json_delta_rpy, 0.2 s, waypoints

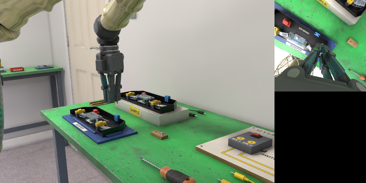R 529 -31 122, 0 0 -100, 26 -96 0, 8. Camera 107 -867 350, 52 83 -22, 84 -54 -4

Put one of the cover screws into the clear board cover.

{"arm": {"position": {"x": -46.1, "y": 85.3, "z": -6.4}, "rotation": {"roll": 0.0, "pitch": 0.1, "yaw": 10.7}, "grip": 0.00}}
